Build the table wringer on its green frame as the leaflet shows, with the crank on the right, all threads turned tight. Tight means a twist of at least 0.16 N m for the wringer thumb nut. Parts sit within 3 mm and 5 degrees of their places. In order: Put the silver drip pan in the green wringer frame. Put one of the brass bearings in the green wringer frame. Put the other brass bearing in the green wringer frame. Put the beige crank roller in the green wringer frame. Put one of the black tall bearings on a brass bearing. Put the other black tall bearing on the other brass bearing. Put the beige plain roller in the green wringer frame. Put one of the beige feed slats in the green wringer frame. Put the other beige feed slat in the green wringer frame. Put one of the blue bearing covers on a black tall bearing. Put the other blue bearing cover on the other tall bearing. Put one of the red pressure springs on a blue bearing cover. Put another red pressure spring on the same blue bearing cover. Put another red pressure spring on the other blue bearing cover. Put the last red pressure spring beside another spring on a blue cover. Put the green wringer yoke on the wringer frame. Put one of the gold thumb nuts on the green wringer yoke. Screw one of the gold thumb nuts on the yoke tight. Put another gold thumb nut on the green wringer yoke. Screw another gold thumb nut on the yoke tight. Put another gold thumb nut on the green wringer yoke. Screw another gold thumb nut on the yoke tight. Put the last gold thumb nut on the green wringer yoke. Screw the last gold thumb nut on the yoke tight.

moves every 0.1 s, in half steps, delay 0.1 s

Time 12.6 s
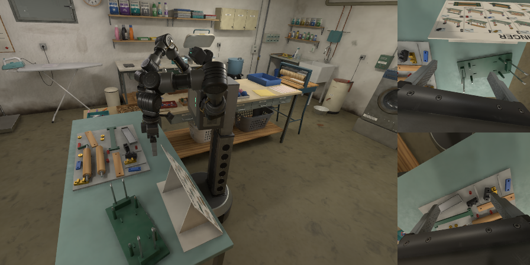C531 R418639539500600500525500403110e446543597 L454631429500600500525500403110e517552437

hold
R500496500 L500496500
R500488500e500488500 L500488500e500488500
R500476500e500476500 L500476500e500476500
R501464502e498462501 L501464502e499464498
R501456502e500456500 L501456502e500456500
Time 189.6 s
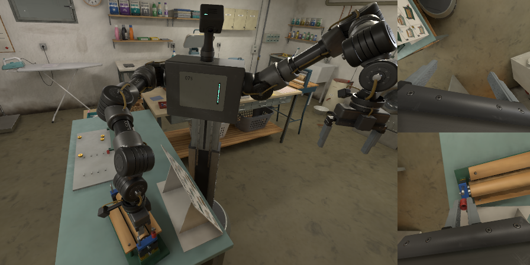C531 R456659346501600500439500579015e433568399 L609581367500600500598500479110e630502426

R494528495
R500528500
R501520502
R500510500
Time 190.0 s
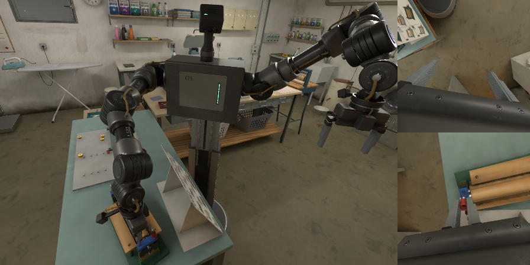C531 R454664345500600500439500579015e434572399 L609581367500600500598500479110e630502426

hold
hold
hold
R500500500
R500508500
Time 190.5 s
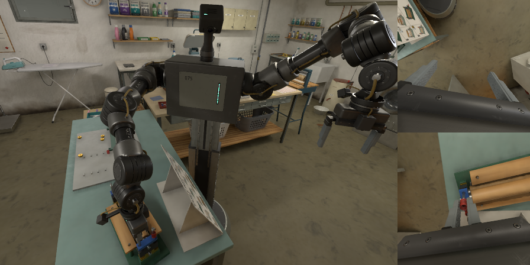C531 R454665345500600500439500579015e435573399 L609581367500600500598500479110e630502426

R498526501
R498542501
R500552500
R500548500
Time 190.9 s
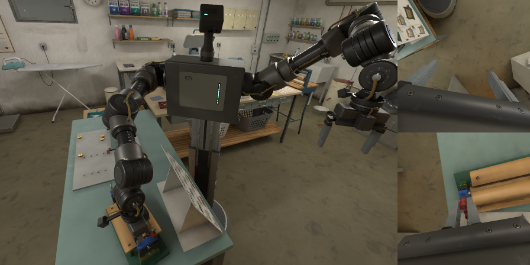C531 R454670345500600500439500579015e436576399 L609581367500600500598500479110e630502426

R500536500
R500520500
hold
hold
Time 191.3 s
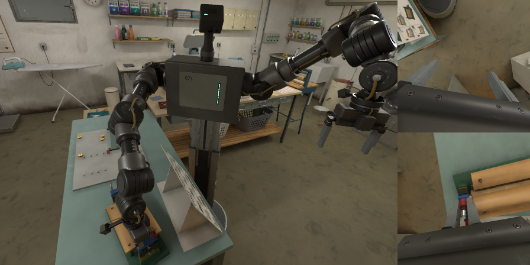C531 R454677345500600500439500579015e439582400 L610581367500600500598500479110e630502426

hold
hold
R500502500500500500510
hold
hold
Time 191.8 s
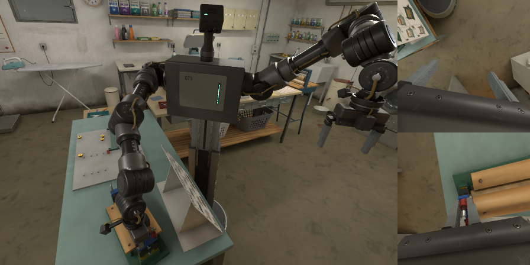C531 R454677345500600500439500579015e439582400 L609581367500600500598500479110e630502426

hold
hold
hold
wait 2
R499472502
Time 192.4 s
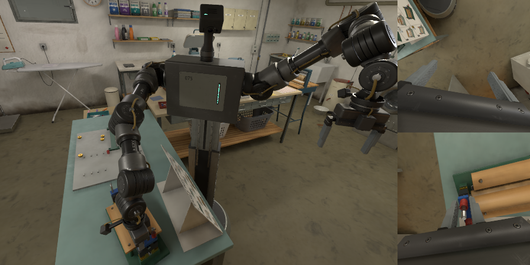C531 R454677345500600500439500579025e439582400 L609581367500600500598500479110e630502426

R499444502
R494420508e457430496
R490420522502500499503e448426501
R480436546502504499500e422436511
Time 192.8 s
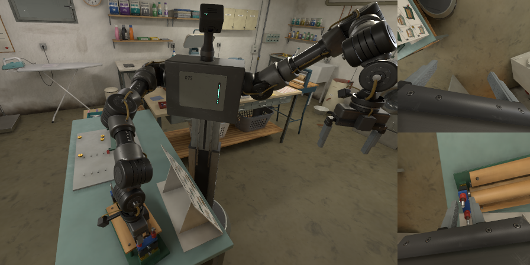C531 R454667346500600499439500579025e435575399 L609581367500600500598500479110e630502426

R469462570502508499500e397464520
R455482595500512500500e377478535
R446494614500514500500
R441502626502514499500
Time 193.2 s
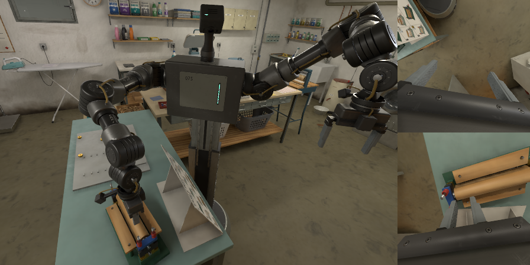C531 R449659358500600499443500582028e416565403 L610581367500600500598500479110e630502426

R440502628502514499500
R443504630502514499500
R443504632502514499500
R443504630502512499500e412502570
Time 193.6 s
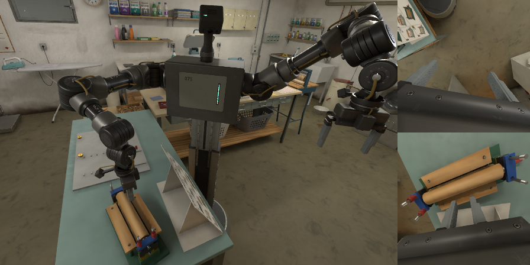C531 R438660382500600499451501587028e393565415 L609581367500600500598500479110e630503426

R441506630502514499500e416502575
R442508628502514499500e422506575
R442516628502514499500e428518582
R443526623502512501500e433524583
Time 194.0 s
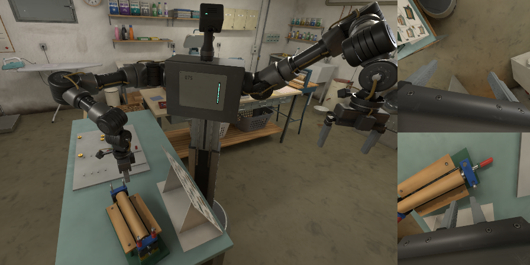C531 R425661410500600499460501592028e376566429 L609581367500600500598500479110e630502426

R445540623502512501500e436534588
R449552615502512499500
R451564610502512499500
R451572609500512500500
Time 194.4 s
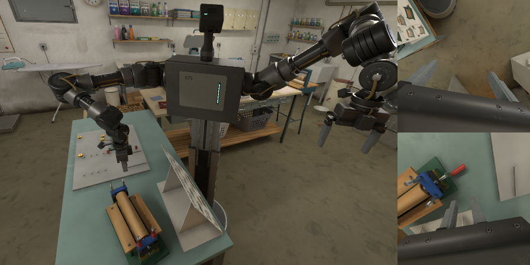C531 R415669434500600500468500595028e363572447 L609581367500600500598500479110e630502426

R450574607500512500500
R452574606500512500500
R452574606500510500500
R454572604500510500500
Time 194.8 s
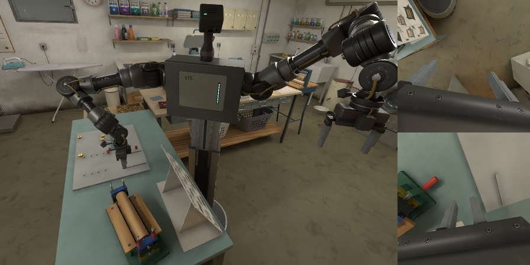C531 R405684455500600500475500597028e355582470 L609581367500600500598500479110e630502426

R454570597500510500500
R464554575498508501500
R474536554498506501500
R488516524
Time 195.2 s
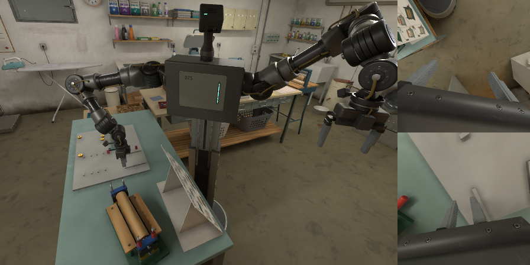C531 R398696471500600501481499598028e353585490 L609581367500600500598500479110e630502426

R497506509
hold
R500500500
hold
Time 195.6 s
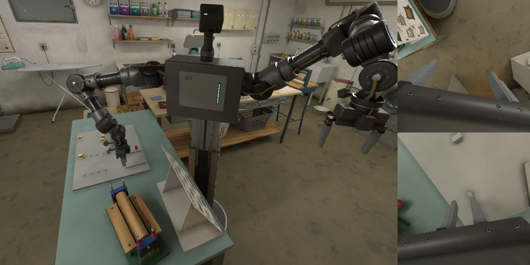C531 R396698474500600500482500598028e353584494 L609581367500600500598500479110e630502426

B500500496
B500500485
B500500469
L498500499 B500500454
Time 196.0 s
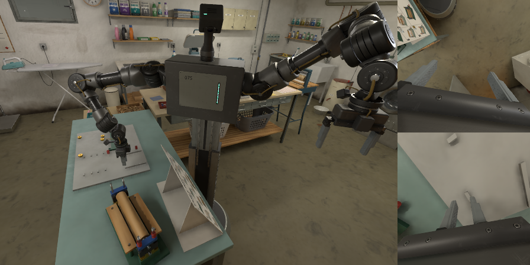C531 R396698478500600500485500599028e353584496 L606581364500600500597500477110e629502424

R499502502 B500500441
L494498500 B500500432
B500500427
B500500427
